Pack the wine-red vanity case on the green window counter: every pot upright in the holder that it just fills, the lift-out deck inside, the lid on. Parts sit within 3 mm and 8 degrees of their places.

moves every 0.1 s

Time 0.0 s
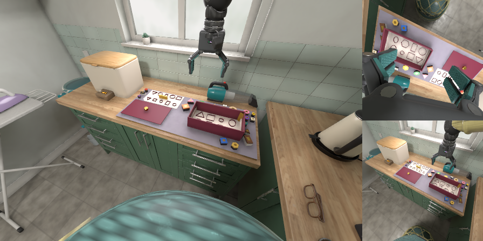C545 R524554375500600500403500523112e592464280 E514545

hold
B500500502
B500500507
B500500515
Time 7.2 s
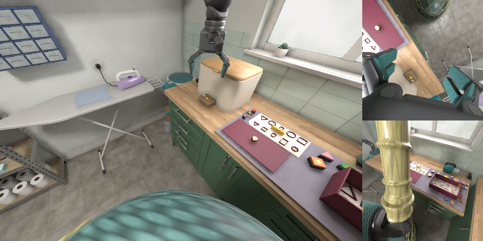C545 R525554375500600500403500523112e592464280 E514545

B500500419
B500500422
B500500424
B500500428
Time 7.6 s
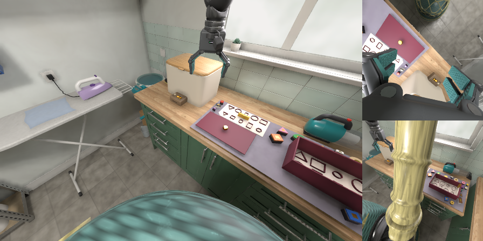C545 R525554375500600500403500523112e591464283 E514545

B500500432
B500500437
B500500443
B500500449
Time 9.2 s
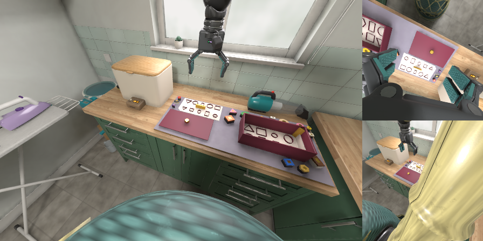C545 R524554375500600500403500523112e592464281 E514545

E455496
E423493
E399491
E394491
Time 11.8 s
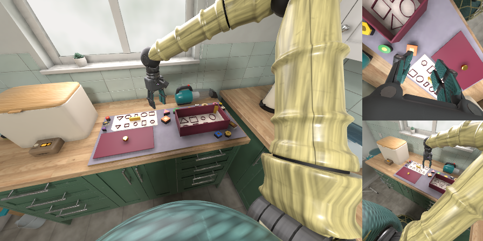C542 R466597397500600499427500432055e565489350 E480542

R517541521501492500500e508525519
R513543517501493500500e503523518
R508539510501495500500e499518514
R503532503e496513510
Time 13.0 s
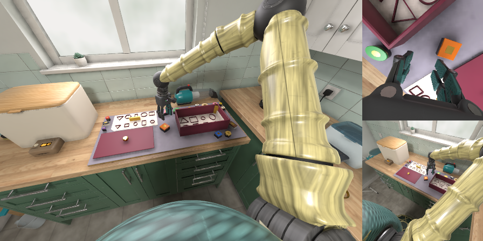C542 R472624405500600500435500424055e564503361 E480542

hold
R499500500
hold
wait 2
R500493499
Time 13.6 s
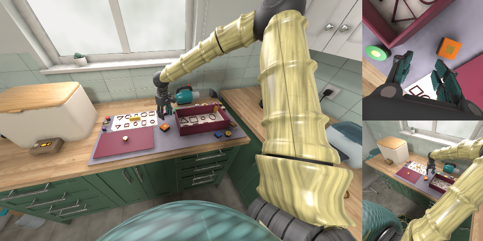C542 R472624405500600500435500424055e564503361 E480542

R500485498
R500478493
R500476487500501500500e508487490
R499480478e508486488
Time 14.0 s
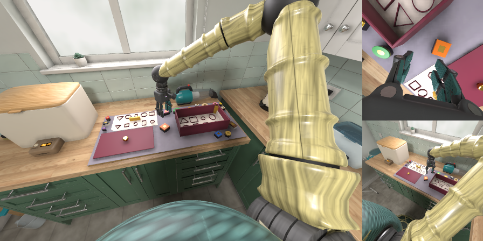C542 R472616402500600500434500425055e567498357 E480542

R499488470e505486488
R499497467e502488490
R499504469e500491493
R499514480e496498499
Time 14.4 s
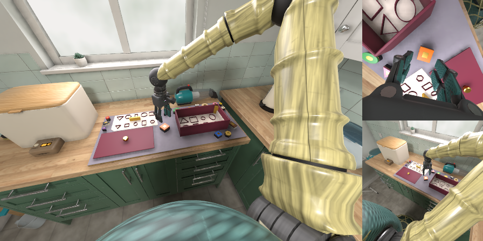C542 R472615388500600500434500425055e568493353 E480542

R501520491e494505505
R501520497e494507507
R500516499500501500500e495506506
R499511500e495505504
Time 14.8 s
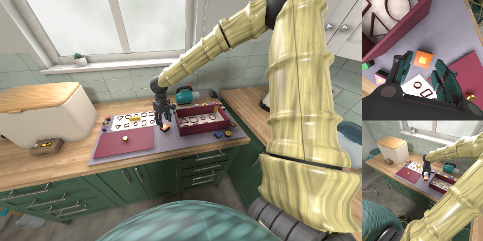C542 R472623386500600500434500425055e565495355 E480542

R499507500500500500500
hold
hold
hold
hold
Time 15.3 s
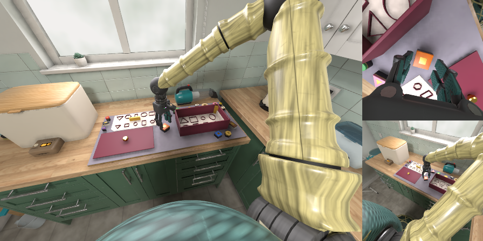C542 R472624386500600500434500425055e565496356 E480542

hold
hold
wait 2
R500509499
R500517499
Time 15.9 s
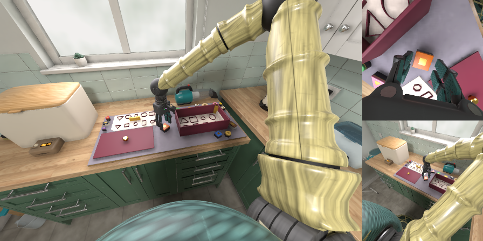C542 R472627386500600500434500425055e564496356 E480542

R500518500
R501514501
R501509500
R500506499
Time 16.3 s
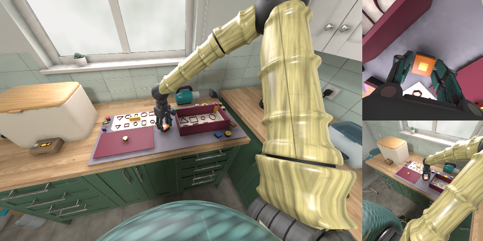C542 R472632386500600500434500425055e561498358 E480542

R499503499
hold
hold
R500500500500500500483
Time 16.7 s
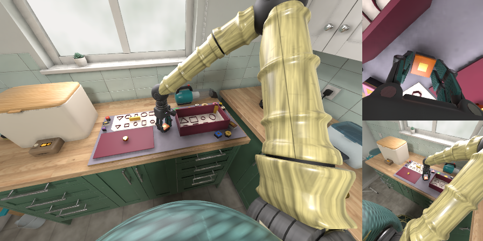C542 R472633386500600500434500425055e561498358 E480542

hold
hold
hold
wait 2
R499493499500500500490e504499499
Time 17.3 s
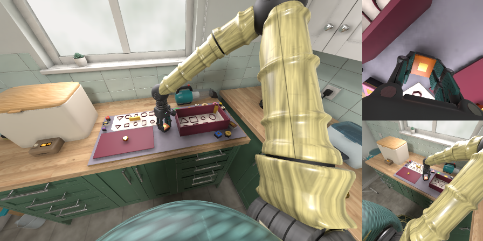C542 R472633386500600500434500425045e561498358 E480542

R499485499e507496496
R500475500e510491492
R501468500500502500500e512488489
R504462502500506500500e514485485
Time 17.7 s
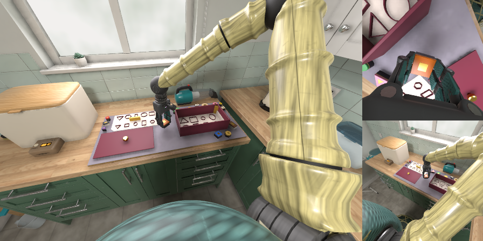C542 R473621386500600500432500427045e565495355 E480542

R509462504500510500500e516484484
R516471507500510500500e518488486
R523481510500510499500e520493489
R532492515499512499500
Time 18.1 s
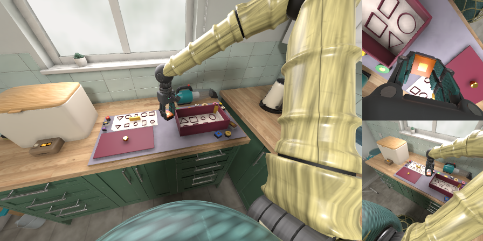C542 R479610389500600500423500437045e574490349 E480542

R540497518499515500500
R544499519500516500500e529500491
R546499520501516499500e529501490
R545500520501516499500e527502490
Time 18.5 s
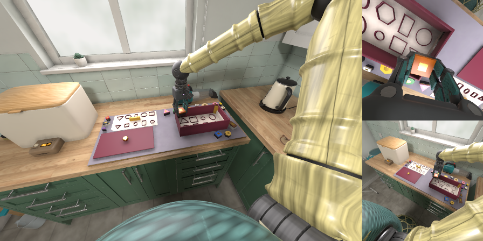C542 R498610398500600500410500456045e586490345 E480542

R544500519500515499500
R537500516500512499500
R530500513500509499500
R521500509500506499500e513503496
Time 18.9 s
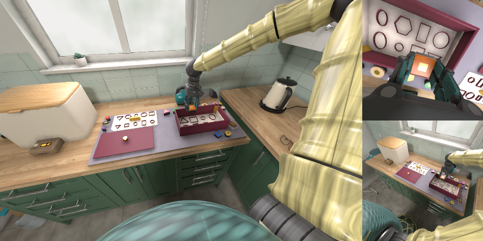C542 R514610405500600500403500474045e596491341 E480542

R514499506500504500500
R509499504
R505499503
R502500501
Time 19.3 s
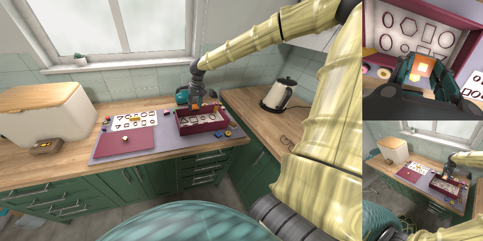C542 R519609408500600499403500477045e599492341 E480542

hold
R499500499
hold
hold
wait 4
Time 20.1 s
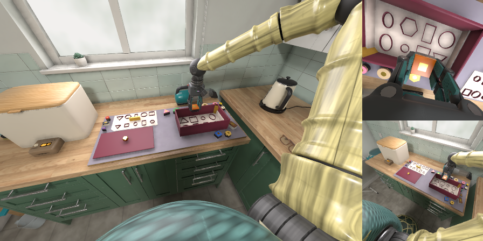C542 R519610408500600499403500477045e599492341 E480542

R500508499
R501518499501501500500
R500529499e494508511
R500534500e493511515
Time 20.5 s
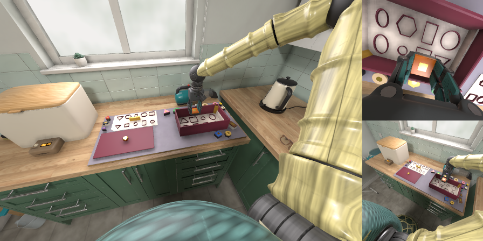C542 R519619407500600500402500478045e597494343 E480542

R500532500e492511514
R500525500e494509510
R501517499e496507507
R500510499e497504505
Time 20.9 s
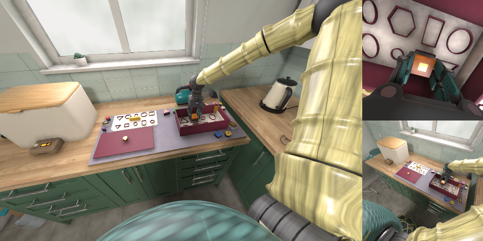C542 R520629407500600500402500478045e595498348 E480542

R499507499e497503504
R499504500e498502502
R499502500e499501501
Re500501501
hold
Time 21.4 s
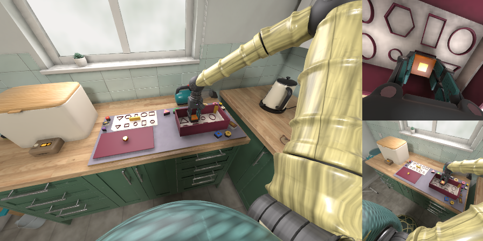C542 R519631407500600500402500478045e594499349 E480542

hold
R500500499500500500510
R500500499500500500508
hold
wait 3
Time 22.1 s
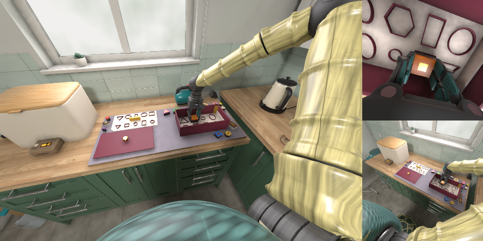C542 R519631407500600500402500478048e594499349 E480542

R501499500
R500499500
hold
hold
hold
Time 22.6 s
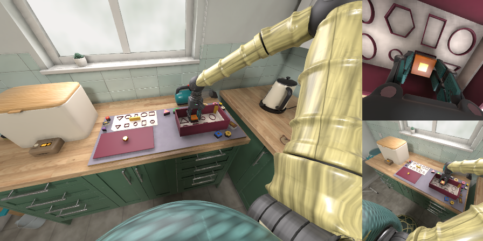C542 R520631407500600500402500478053e594499349 E480542

R499493500
R499484500
R499474499
R499466499e508489486
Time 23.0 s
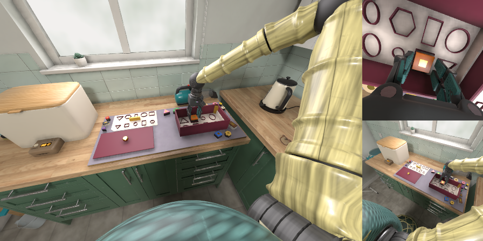C542 R519625407500600500402500478053e595496346 E480542

R498463501500503499500e507489486
R496466503500507499500
R489475508500512500500
R483484512499516500492
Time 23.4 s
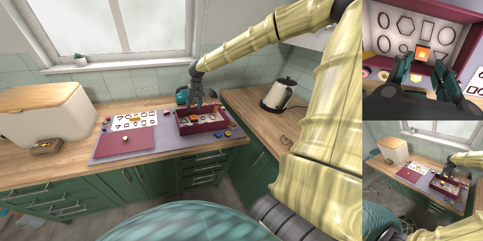C542 R517611409500600501401500488053e595491342 E480542

R480491514499518500500
R480496515500518500500
R481499514501518500500e474497508
R481499514501518500500
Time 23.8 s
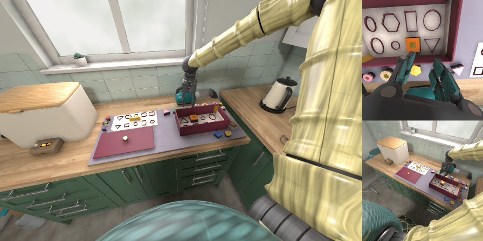C542 R509608415500600500401500516045e583488344 E480542

R481499514500518500500
R480500514500518500500
R480500513500517500500
R481500513500517500500e475501506
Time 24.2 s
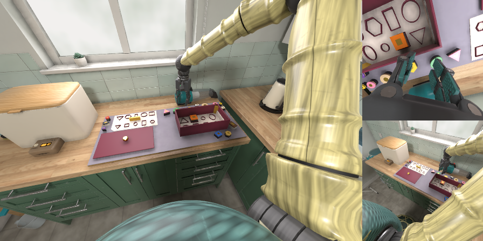C542 R500608421501600500409501541045e571487347 E480542

R481501514501518500500e475502507
R480503515501518500500
R480508514500518500500
R483514512500516500500
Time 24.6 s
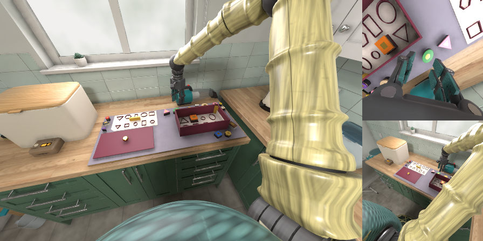C542 R492610427501600499424501565045e559489351 E480542

R489522508501512500500
R496526503501507501500
R500523500
R500516499e499508506
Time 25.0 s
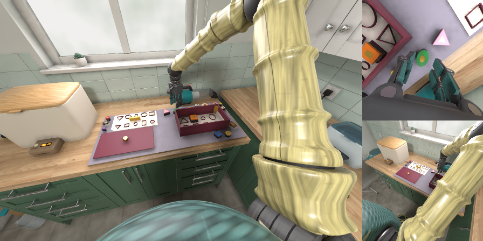C542 R489620430500600500432500573045e552493354 E480542

R499510499e500505504
R500507499e499503503
R500503500e499501502
Re500501501
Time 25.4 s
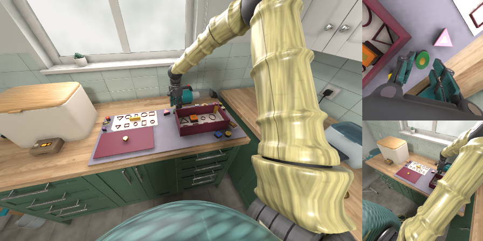C542 R489624430500600500432500573045e552494356 E480542

hold
R501499500
hold
hold
hold
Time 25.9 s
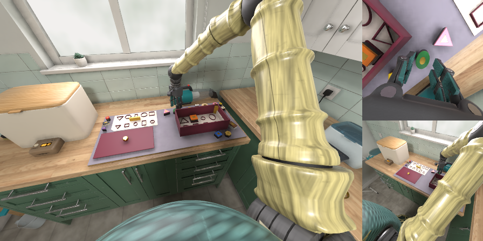C542 R489624430500600500432500573045e552494356 E480542

hold
hold
R499506499
R499512499500501500500
R499515500
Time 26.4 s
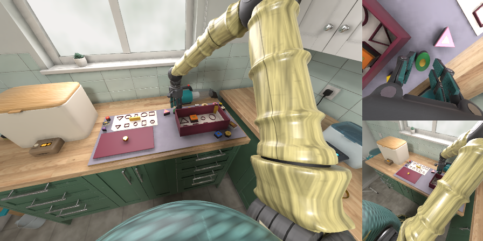C542 R489627430500600500433500574045e551495357 E480542

R500514500
R501512499
R500509499
R500505500e501504503
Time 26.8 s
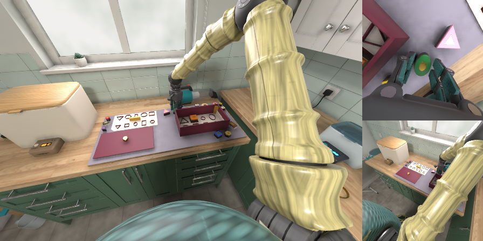C542 R489632429500600500433500574045e549498358 E480542

R500503500e502503502
Re500502501
hold
hold
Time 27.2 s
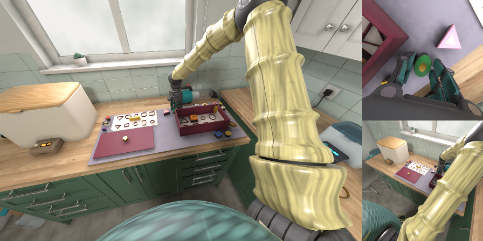C542 R489632430500600500433500574045e550498359 E480542

R500500500500500500483
R500500500
hold
hold
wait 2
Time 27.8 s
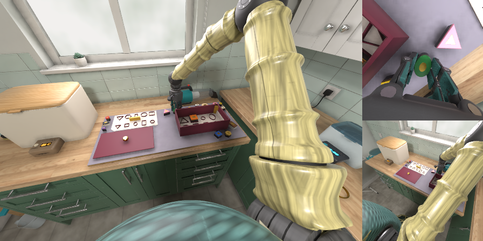C542 R489632430500600500433500574035e550498359 E480542

R500493499500500500490
R500484499
R499473500
R499465500e508485489
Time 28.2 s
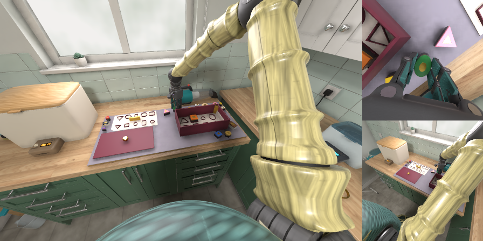C542 R489626430500600500433500574035e551495356 E480542

R500458499e510483486
R501457499500498499500e511484485
R507465498500495499500e515488488
R516475496499491500500e522491490
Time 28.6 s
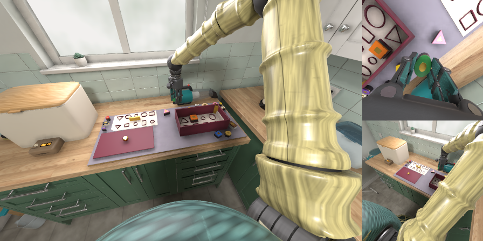C542 R490610429500600501431500572035e556488350 E480542

R528486493499487500500e532494491
R536492491500484500500
R538497490500482500500
R538499491500482500500
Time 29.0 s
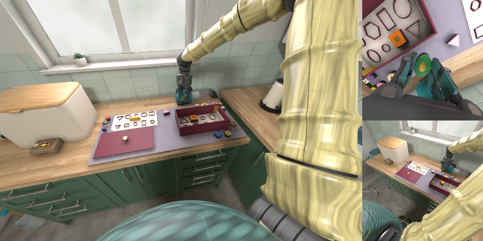C542 R505605426500600501415500553035e572486346 E480542

R536500491499482499500e540505492
R535499491499482499500e540506492
R536500491500482500500e539506491
R537499491500482500500e539507488
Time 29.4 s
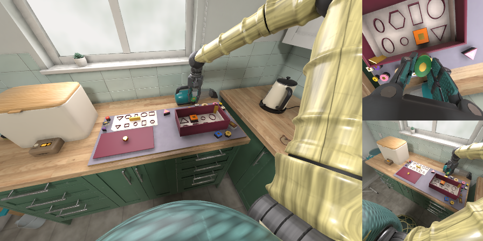C542 R521605422500600500404500528035e590489342 E480542

R537500490500482499500e539509488
R536499491500482499500
R536500491500482500500
R537500490500482500500
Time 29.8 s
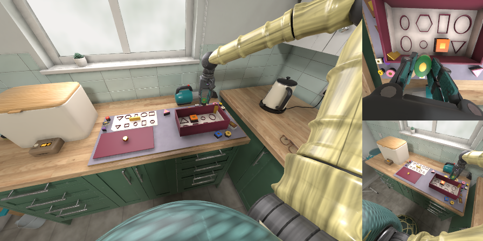C542 R537605418500600501400500501035e607493336 E480542

R536502490499484499500e536514485
R532503492499487499500
R522506495500491499500
R513508496500494499500
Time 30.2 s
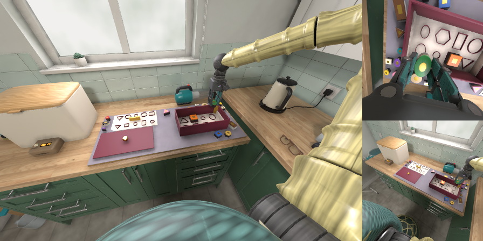C542 R551606415500600500402500481035e620498331 E480542

R506507498
R502505499500499500500
R501503499
hold
